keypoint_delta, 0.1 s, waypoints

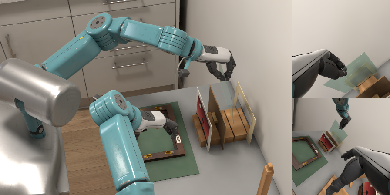R -26 910 695, 0 100 0, 91 0 42, 96, tips 15 -12 123, 21 106 124, 4 106 125. L 197 920 938, 29 95 5, -94 30 -16, 0, tips 15 -41 125, 23 -52 126, 5 -54 125. Base. Camera 1176, -3 73 68, 100 4 0

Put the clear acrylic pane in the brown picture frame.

R499500500501499500501499500 L464477502493501500493502500t502481492i497513494m500506497 B500499500
